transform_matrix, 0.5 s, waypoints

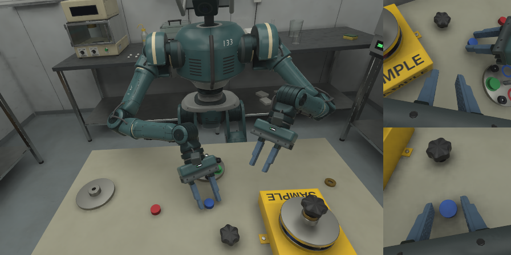R 561 -46 18, 61 28 -75, 42 -91 1, 45. L 510 103 102, 44 -45 -78, -71 -71 0, 29. Base. Camera 952 -55 552, -82 -5 -57, 0 100 -8
right matrix: 0.673 0.424 0.606 0.561 0.320 -0.905 0.279 -0.046 0.667 0.006 -0.745 0.018; gripper: 0.045
left matrix: 0.553 -0.705 0.444 0.510 -0.546 -0.709 -0.447 0.103 0.630 0.004 -0.777 0.102; gripper: 0.029
base: 0.000 0.000 0.000

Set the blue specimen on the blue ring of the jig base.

right matrix: 0.670 0.433 0.603 0.561 0.327 -0.901 0.285 -0.045 0.667 0.006 -0.745 0.019; gripper: 0.024
left matrix: 0.553 -0.709 0.437 0.510 -0.545 -0.705 -0.453 0.103 0.629 0.013 -0.777 0.101
